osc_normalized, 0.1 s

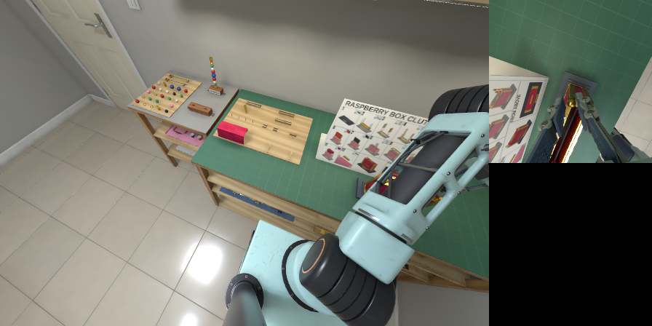R 492 -414 155, 1 0 -100, -81 -59 -1, 23. Base. Camera -17 163 721, 47 21 -85, 40 -91 0

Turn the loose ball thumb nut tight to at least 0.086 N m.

[-0.002, 0.001, 0.001, 0.001, -0.001, 0.055, 0.59, 0.000, 0.000, 0.000]
